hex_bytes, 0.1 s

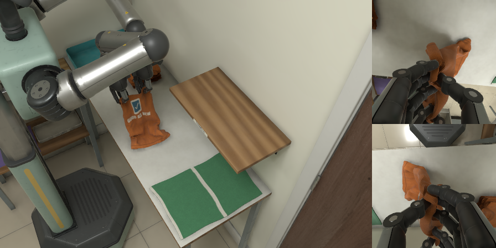R -263 1151 1058, 7 100 4, -55 1 83, 4, tips 0 -13 144, 23 -1 144, 0 9 147, -23 -2 146. L -175 1153 1115, -5 100 -5, 56 -1 -83, 3, tips 0 10 144, 23 -2 146, 0 -11 147, -23 1 144. Base. Camera 2130, 1 78 62, 100 -1 0

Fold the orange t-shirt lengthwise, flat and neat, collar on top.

807872875800800800FEE80080080080080080080080080080080080080A78687A800800800FFF800800800800800800800800800800800800800800800
